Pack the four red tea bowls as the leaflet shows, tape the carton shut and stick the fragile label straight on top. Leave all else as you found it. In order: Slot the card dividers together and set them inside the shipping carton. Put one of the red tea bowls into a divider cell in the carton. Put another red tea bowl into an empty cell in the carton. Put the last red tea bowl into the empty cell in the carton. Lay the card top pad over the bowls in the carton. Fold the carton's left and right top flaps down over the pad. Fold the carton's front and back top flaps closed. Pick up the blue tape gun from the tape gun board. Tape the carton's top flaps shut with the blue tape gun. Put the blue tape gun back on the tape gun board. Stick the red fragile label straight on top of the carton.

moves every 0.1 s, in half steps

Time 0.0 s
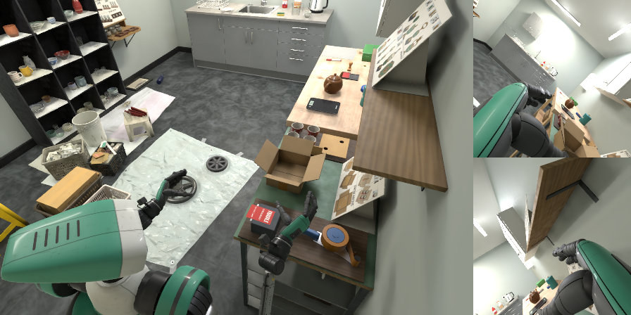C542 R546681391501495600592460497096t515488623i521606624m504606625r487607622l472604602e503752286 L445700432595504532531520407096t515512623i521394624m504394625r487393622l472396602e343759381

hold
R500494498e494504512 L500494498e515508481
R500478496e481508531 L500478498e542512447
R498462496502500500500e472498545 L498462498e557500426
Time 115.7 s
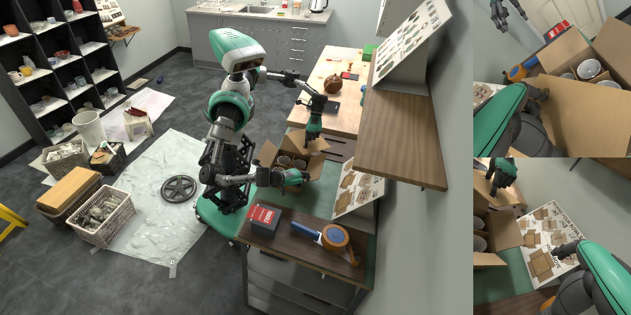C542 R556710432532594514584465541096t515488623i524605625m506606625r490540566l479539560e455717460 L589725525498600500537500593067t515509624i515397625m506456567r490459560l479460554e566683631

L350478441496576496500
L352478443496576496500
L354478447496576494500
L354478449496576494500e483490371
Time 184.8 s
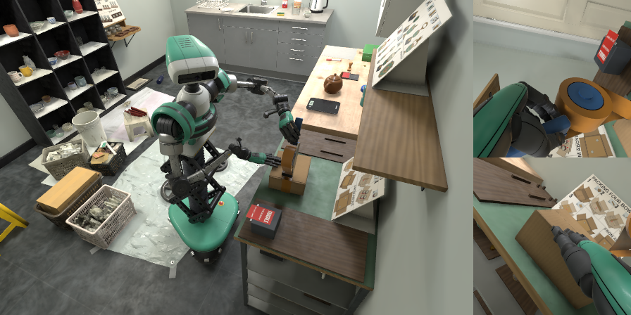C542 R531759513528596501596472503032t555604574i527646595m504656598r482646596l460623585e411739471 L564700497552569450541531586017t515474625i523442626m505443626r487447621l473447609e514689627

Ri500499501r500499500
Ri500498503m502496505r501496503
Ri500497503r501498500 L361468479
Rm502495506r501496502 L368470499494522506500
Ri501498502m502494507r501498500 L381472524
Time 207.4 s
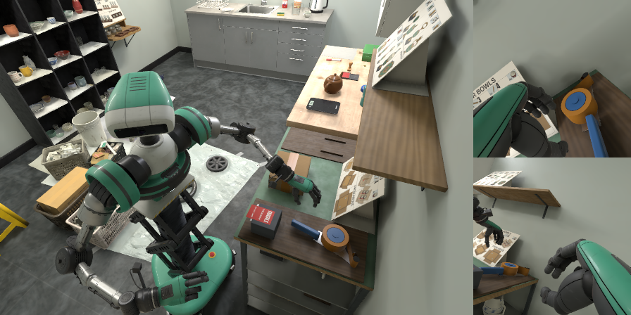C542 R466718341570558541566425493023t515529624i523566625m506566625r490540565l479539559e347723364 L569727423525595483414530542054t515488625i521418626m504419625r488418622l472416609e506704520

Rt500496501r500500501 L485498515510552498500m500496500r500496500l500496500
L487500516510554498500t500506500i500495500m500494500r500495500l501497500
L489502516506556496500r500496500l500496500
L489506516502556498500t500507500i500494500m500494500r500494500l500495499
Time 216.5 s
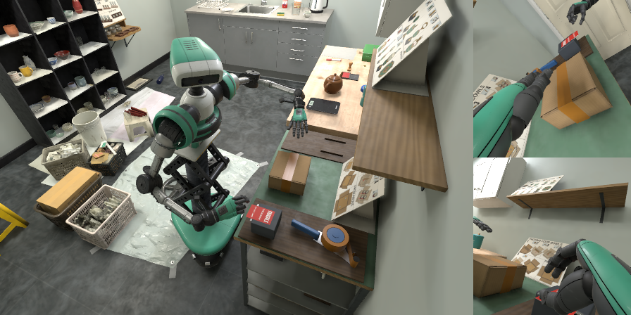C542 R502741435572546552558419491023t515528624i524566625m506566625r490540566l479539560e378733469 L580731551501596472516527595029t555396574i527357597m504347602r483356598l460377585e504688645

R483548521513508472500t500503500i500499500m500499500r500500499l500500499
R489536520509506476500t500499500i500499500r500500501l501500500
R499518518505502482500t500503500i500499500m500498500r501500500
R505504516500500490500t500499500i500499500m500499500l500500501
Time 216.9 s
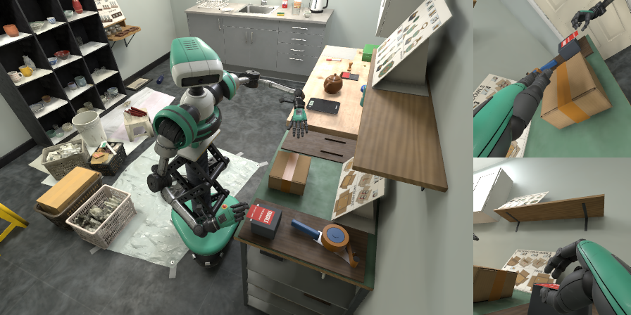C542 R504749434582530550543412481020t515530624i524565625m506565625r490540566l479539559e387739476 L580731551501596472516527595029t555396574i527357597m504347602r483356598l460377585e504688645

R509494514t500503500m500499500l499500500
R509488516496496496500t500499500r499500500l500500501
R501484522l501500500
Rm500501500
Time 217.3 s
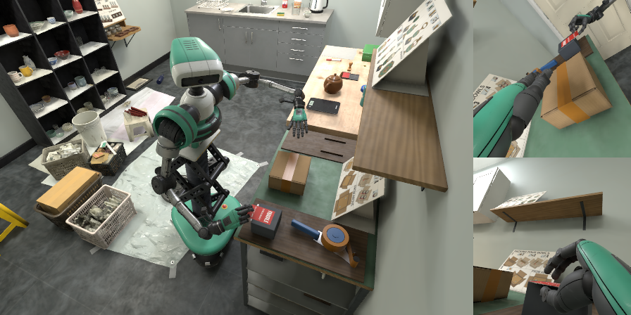C542 R509750432582529549543412480019t515530624i524565625m506564625r490540566l479539560e392740474 L580731551501596472516527595029t555396574i527357597m504347602r483356598l460377585e504688645

hold
Rt500502500i500498500m500498500
Rt500504500i500496500m500496500
Rt500504500i500496500m500495500
Rt500504500i500496500m500495500
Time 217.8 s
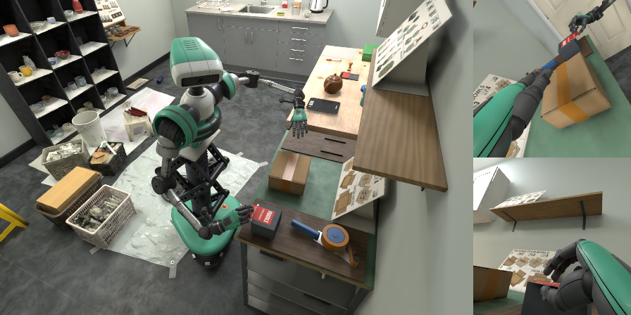C542 R509750432582529549543412480013t515533624i524561625m506561625r490540566l479539560e392740474 L580731551501596472516527595029t555396574i527357597m504347602r483356598l460377585e504688645

Rt500504500i500496500m500495500
R483482529i500496500m500495500
Rt500504500i500495500m500495500
Rt500504500i500495500m500495500
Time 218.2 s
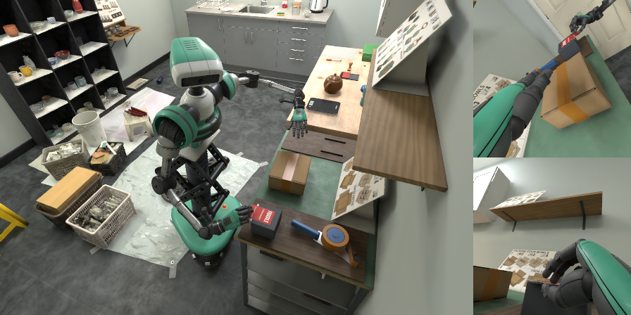C542 R509750432582529549543412480004t515536624i524556625m506555626r490540566l479539560e392740474 L580731551501596472516527595029t555396574i527357597m504347602r483356598l460377585e504688645

Rt500499500i500495500m500500499
Rt500502499i500499500m500498499
Rt500507498i499499499m500496498r500500499l500500499
Rt501510497i499498498m500494498r500500497l500500497
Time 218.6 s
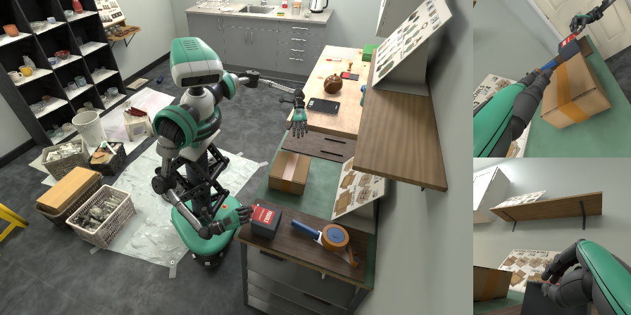C542 R509750432582529549543412480001t515538624i524552625m506555626r490540566l479539559e392740474 L580731551501596472516527595029t555396574i527357597m504347602r483356598l460377585e504688645

Rt500508498
Rm499493497r500500497l501500497
Rr500500497
Rl501501498
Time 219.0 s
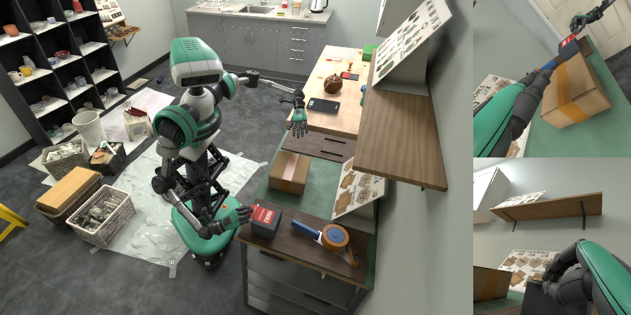C542 R509750432582529549543412480000t515539624i523551624m506555626r490540562l479539556e392740474 L579731551501596472516527595029t555396574i527357597m504347602r483356598l460377585e504688645

Rr500500497l500501498
R483482529l500500498
R483474529r500501497l500500498
R481464531l500501498
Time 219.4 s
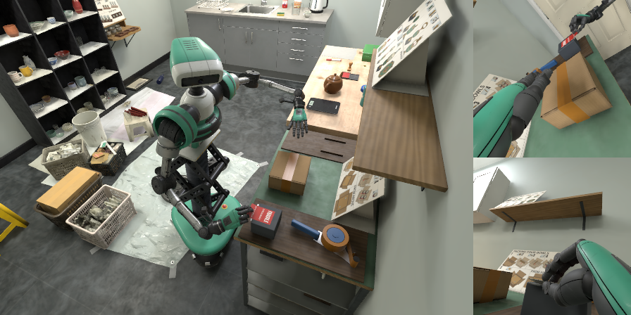C542 R509749432582529549543412480000t515540624i523551624m506554626r490540558l479540553e392740474 L580731551501596472516527595029t555396574i527357597m504347602r483356598l460377585e504688645

R473456533
R463452535498496496500e542496457
R457452536t502506498i499498500r500501499l500501499
R455454540498496498500i499497499m500498499
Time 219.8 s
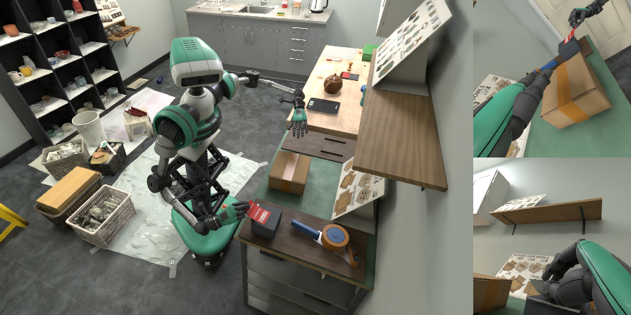C542 R505741433582529549543412480000t515540624i523552625m506551624r490541557l478541552e387738475 L579731551501596472516527595029t555396574i527357597m504347602r483356598l460377585e504688645

R458456545500496498500
R464458549i499496498r500501499
R480458565
R497456586
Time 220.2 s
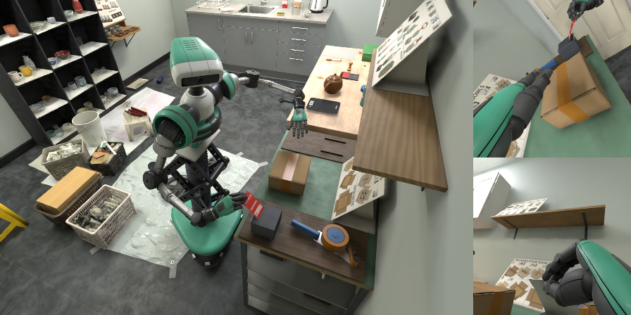C542 R504732440582529549543412481000t515540624i523552624m506552625r490542556l478542551e381737479 L580731551501596472516527595029t555396574i527357597m504347602r483356598l460377585e504688645

R510458598502494498500e557514460
R518462603
R524474601
R528482603500494498500
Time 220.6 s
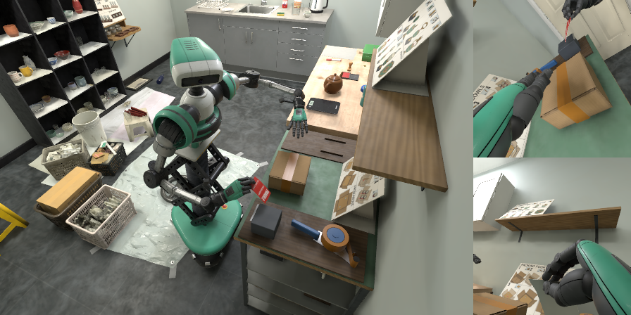C542 R514725455582529550543412480000t515540624i523552624m506552625r490542556l478542551e381737482 L579731551501596472516527595029t555396574i527357597m504347602r483356598l460377585e504688645

R532488603
R536488601500494494500e614524456
R536484599498494492500e622524458
R537478597
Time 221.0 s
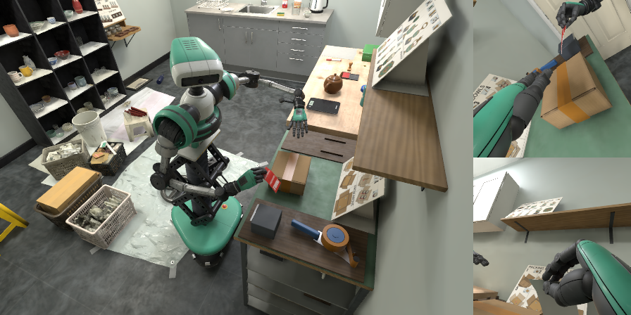C542 R529724470581528551543411481000t515540624i523552624m506552625r490542556l478542551e389740483 L580731551501596472516527595029t555396574i527357597m504347602r483356598l460377585e504688645

R537472597498494492500e631518461
R537462597498492488500e636510455
R535454595499492486500e640504453
R537444593497494484500e649502469
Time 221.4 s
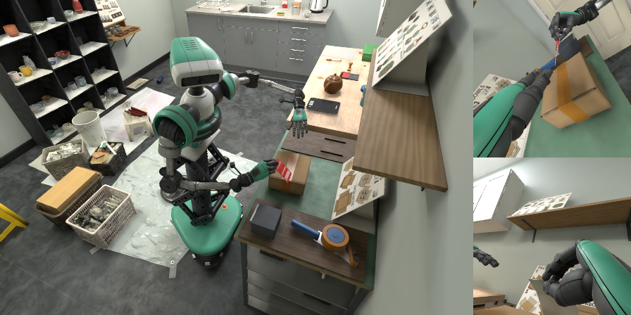C542 R544725485580528554543411482000t515540624i523552624m506552625r490542556l478542551e400742479 L580731551501596472516527595029t555396574i527357597m504347602r483356598l460377585e504688645

R537434589495496482500e656500492
R539424587497496480500e662494510
R539414583497496478500
R533404577495496476500
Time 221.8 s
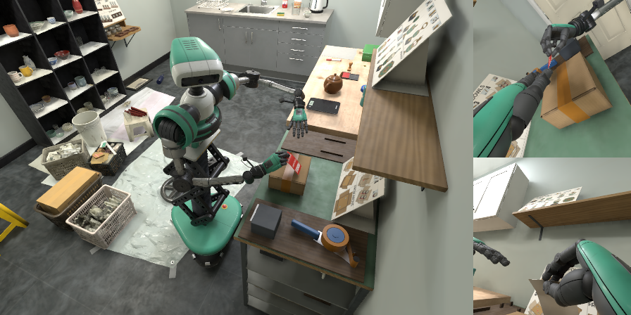C542 R559726499579528554543411483000t515540624i523552624m506552625r490542556l478542551e414743482 L580731551501596472516527595029t555396574i527357597m504347602r483356598l460377585e504688645

R508402552
R483400525
hold
hold
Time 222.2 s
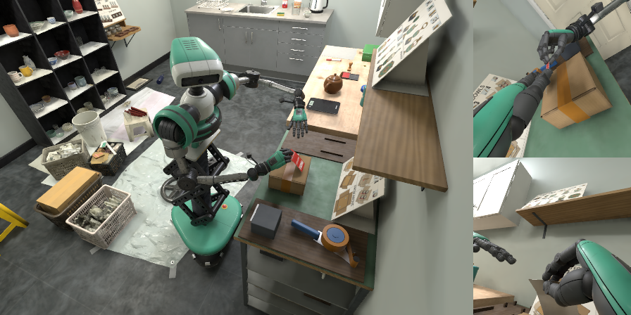C542 R563727503578529555544412484000t515540624i523552624m506552625r490542556l478542551e420743484 L580731551501596472516527595029t555396574i527357597m504347602r483356598l460377585e504688645

R466394509
hold
R466394509
hold
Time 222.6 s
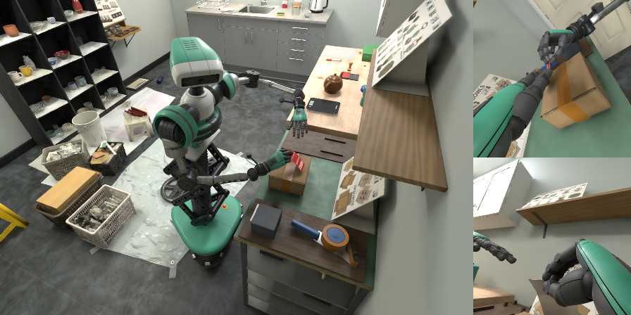C542 R563727503578529555544412484000t515540624i523552624m506552625r490542556l478542551e419743484 L580731551501596472516527595029t555396574i527357597m504347602r483356598l460377585e504688645

Rt502506498i499495499m500499500r499501500
hold
hold
hold
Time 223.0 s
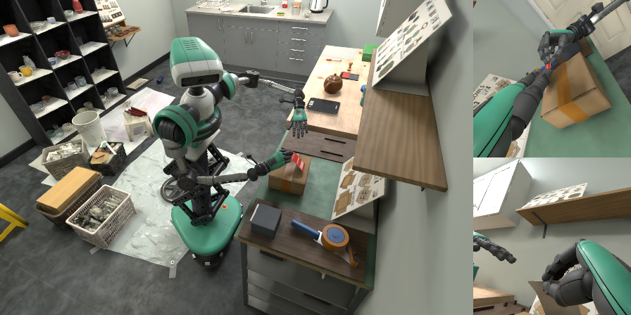C542 R563727503578529555544412484000t515540624i523551625m506552625r489543556l478542551e419743484 L580731551501596472516527595029t555396574i527357597m504347602r483356598l460377585e504688645

R464412507507500470500e590482513 L433486474505520484500
R464426507513500470500e589484523 L441490422503524484500
R466428507511500474500e590482511 L440492396503528484500
R468426507507498478500e588480491 L434480388499528482500
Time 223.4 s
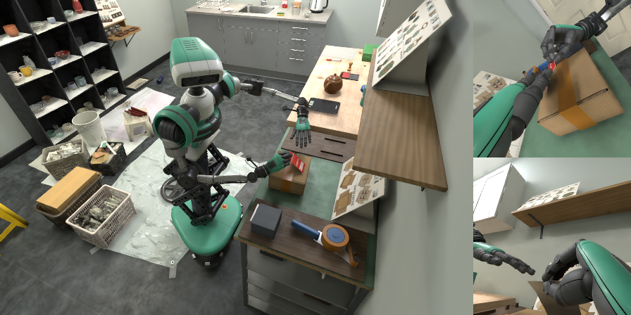C542 R562731503579523557543413476000t515540624i522551625m506552625r489543556l478542551e419743489 L583739537498596474515526595029t555396574i527357597m504347602r483356598l460377585e510696635

R468424507503498480500e587480479 L414474383501530478500
R466422507501500482500e585482475 L396472386503530476500
R466422507501500484500 L393466410
R468422511501498484500 L394462436495532476500
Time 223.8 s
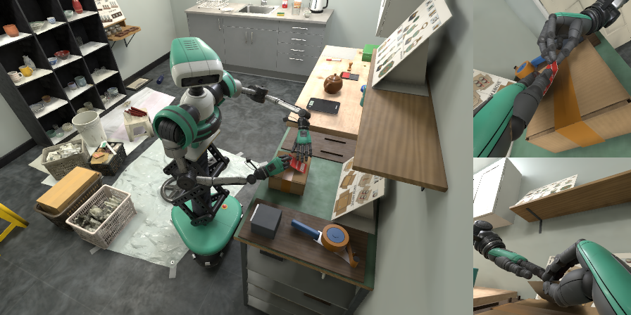C542 R561736503577526558547416474000t515540624i522551625m506552625r489543556l478542551e418743487 L581748523497598480514520597029t555396574i527357597m504347602r482356598l460377585e516701623

L400464452
R472406511 L403460459487534478500
L405454461
L409446459
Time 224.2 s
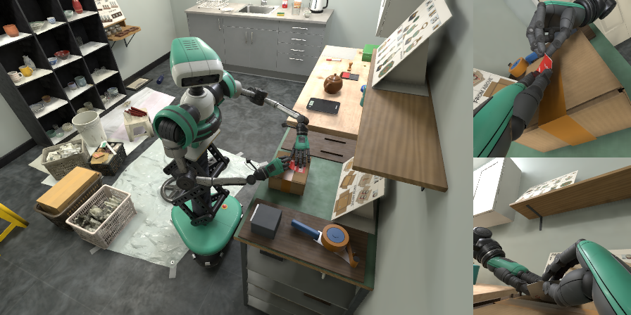C542 R561737503577527558549416474000t515539624i523551625m506551625r489543556l478542551e418743486 L579757522497598480515520597031t555396574i527354594m504346601r482356598l460377585e515704622

Rt503507498m500496498 L409444457i499502502
L409442457
Rt505508498m500498499 L409438457i499504505
Li500507509r500502502
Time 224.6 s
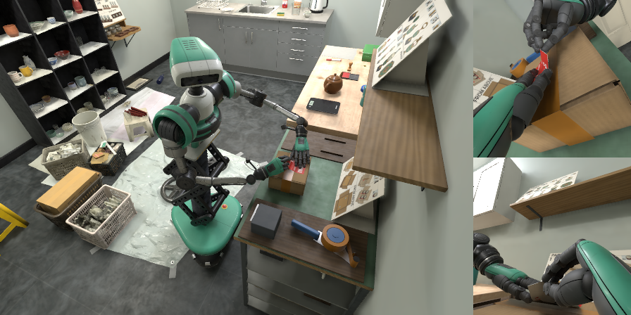C542 R561737503577527558548416474000t513539624i522549624m506550624r489543556l478542551e418743486 L579759522497597476514524596034t555396574i527351589m505342597r482353594l460377585e514707621

Rt505509498m500498499 L411428457495534476500i500508510m499506507r500502503
L411428459i500509511
Li499510512m499506507
Rt504507498i500498499 Li499510512m499506508r500504505
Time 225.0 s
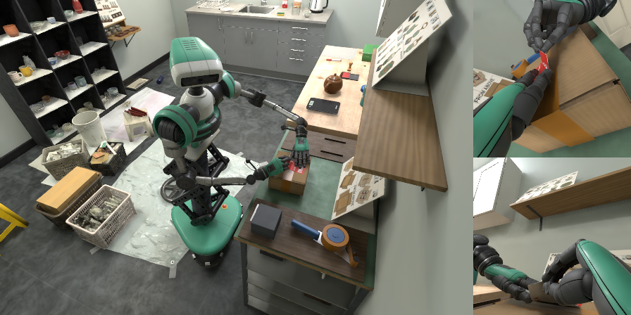C542 R561737503577527558548416474000t514539624i522549624m506550625r489543556l478542551e418743486 L579759522498597475515525596033t555396574i527352591m505343597r482353595l460377585e513707621

Rt501502500i500499500m500499500 Li499511513m499507508
Rt500499500i500501500m500501500 Li499511513m499508509
Rt500499500i500502500m500502500 Li500510511m499509510
Rt501499499i500503500m500503500 Li499511512r500504504
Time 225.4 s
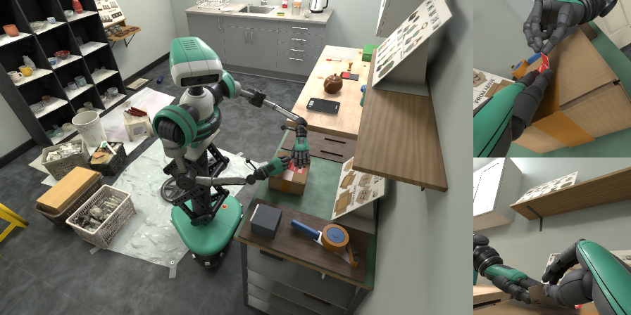C542 R561737503577526558548416474000t512536625i522550624m506552625r489543556l478542551e418743486 L579759522498597475515525596032t555396575i527354593m505344598r482354596l460377585e513707621

Rt502499499i500503500m500503500 Li499511513m499509510r500504505
Rt502496499i500506500m500507500r500499501l500499501 Li499511513m498510511r500505505
Rt503495499i501508501m500508500r500500503l500500503
Rt504496500r500499504l500499504 Lt501500499i499511512m498511512r500504505
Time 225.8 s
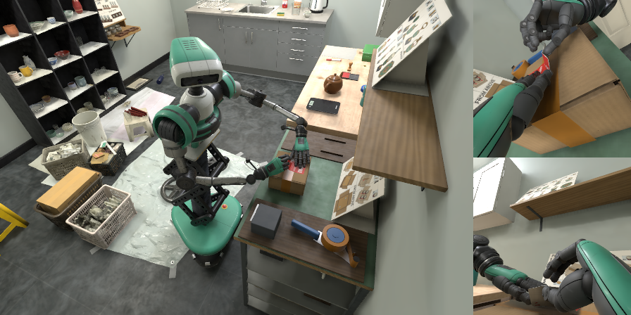C542 R561736503577526558548416474012t514531624i523558625m506560625r490542558l478541553e418743486 L579759522498597474515526596031t554396575i527355595m504345600r482355597l460377585e513707621

Rt503498500i501504501m500503501r501497505 Li499512512r500504505
R474406509t501501501i501502501r501497504l501498504 Li498512512m499511512
R468410513t500502500r500498503 Li499510510m499511511r500503503
R459416515501500478500i500501500r500500502l501499503 Li499511510m499511511
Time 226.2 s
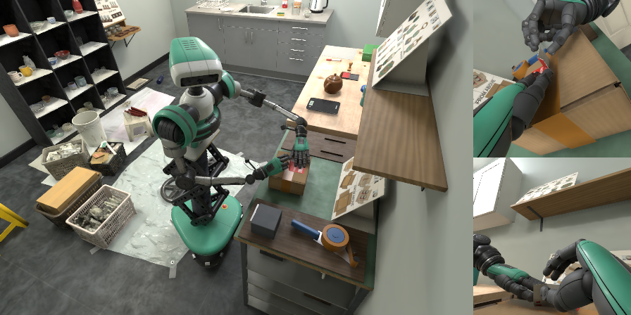C542 R560737504577526558548416474015t515532624i524561626m506561626r490539563l478539558e417743487 L579759521498597474515526596030t556396574i527356597m504346601r482355598l460377585e513707621

R455420514r500500502 Lr500503503
R455424514499500480500l500500502 Li498511510m499512511
R455428514r500501501
R453432514501498482500r500501501 Lm499512512r501503503
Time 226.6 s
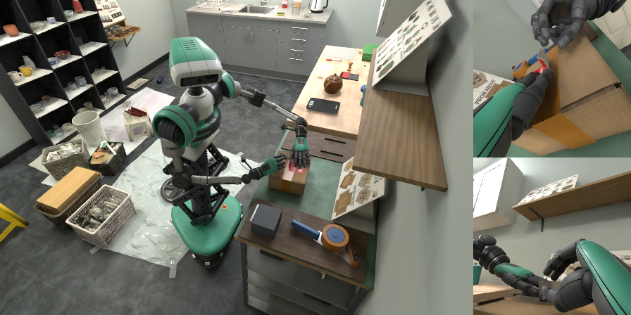C542 R554738505577526558548416474014t515532624i524561625m506561626r490540565l478539560e412744488 L579759521498597474515526596030t556396574i527357597m504346601r482356598l460377585e513707621

R445436514501498484500 Li498511511m499512512
R434440510501498486500
R426442497e533498465 Lr501502503
R425442481500498488500e532496453
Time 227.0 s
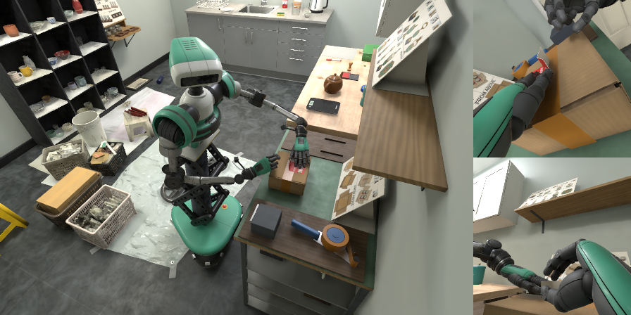C542 R545737504577527558549416475014t515532624i524561625m506561626r490540566l478539560e403744487 L579759521498597474515526596030t556396574i527357597m504346601r482355598l460377585e513707621

R425442461502498490500e532496443 Lm499512513r501502502
R426440449e534494435 Lm499513513r501502501
R424448445502496492500e536494431
R424454447504496494500e536492435 Lr501502502
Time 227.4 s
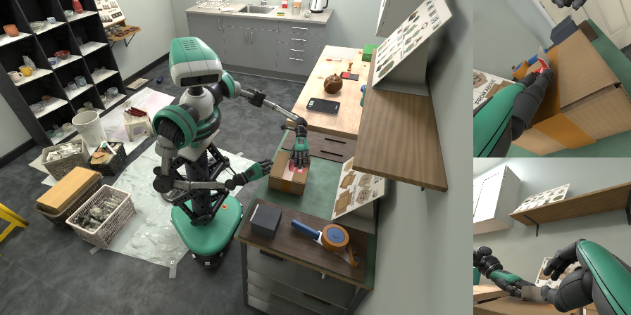C542 R534732489577527558549417475014t515532624i524561625m506561626r490540566l478539560e392740478 L579759521498597474515526596030t556396574i527357597m504346601r482356598l460377585e513707621

R422460451
R423466459504494496500
R440476488 Lm500513513
R457486516
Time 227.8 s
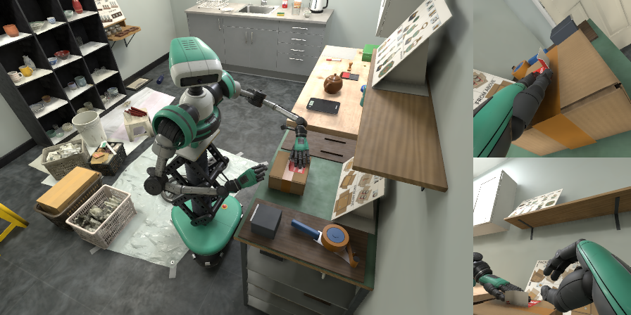C542 R527728476576527558549416475014t515532624i524561625m506561626r490540566l478539560e384736472 L579758521498597474515526596030t556396574i527357597m504346601r482356598l460377585e513707621

R465494535506496496500
R467494537
hold
Li497510510m500514513r500502503
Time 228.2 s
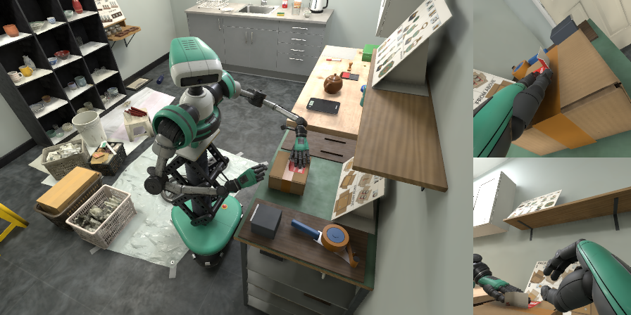C542 R526728476577526558548416474014t515532624i524561625m506561626r490540566l478539560e384737473 L579759521498597474515526596030t556396574i527357597m504346601r483356598l460377585e513707621

hold
R469494533
R471494531
Lr501502502
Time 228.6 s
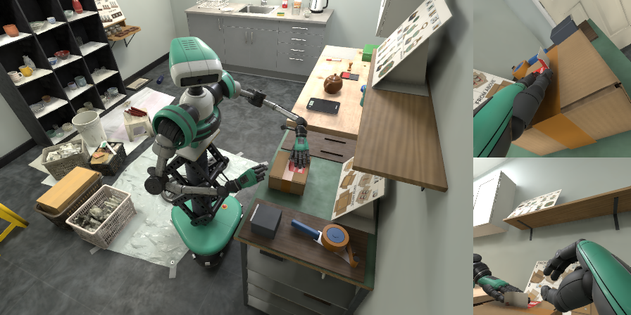C542 R527728476577526558548416474014t515532624i524561625m506561626r490540566l478539560e385737472 L579759521498597474515526596030t556396574i527357597m504346601r482356598l460377585e513707621

R469494533 Lm500514514r501501502
hold
Lr501501501
L413430465r501504504
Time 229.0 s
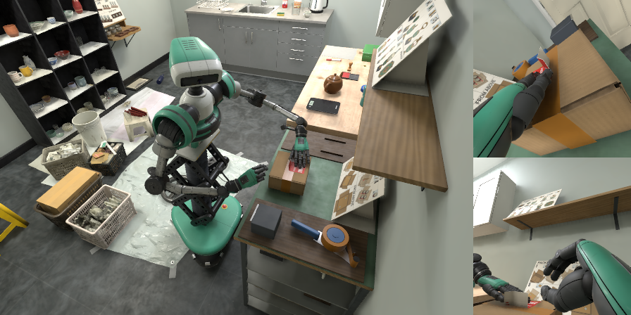C542 R527728476577526558549417474014t515532624i524561625m506561626r490540566l478539560e385737472 L579759521498597474515526596030t556396574i527357597m504346601r483355598l460377585e513707621

L409412469497532478500r500503503
L403400474493532480500m500514513r500501501
L391406474487532482500i499508507m501513511r500499499
L377420474481530483500i500503502m501509507r500498497
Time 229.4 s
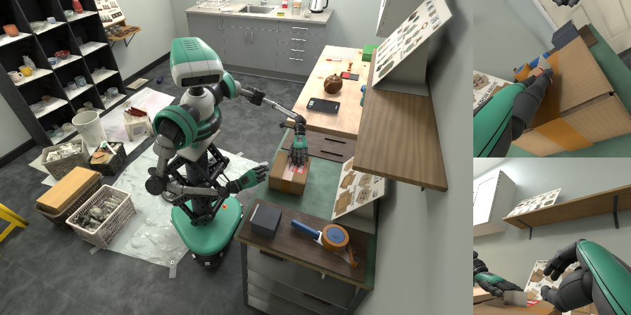C542 R528729476577527558549417474014t515532624i524561625m506561626r490540566l478539560e385737472 L576756523497596472514528595020t556396574i524366606m503356611r483357599l460377585e512706625

L367430469479530483500i501502501
L365436467479528485500i502494495m502505503
L369440463479528485500i502496497m502503502
L375444461479528485500i502494494m502502501
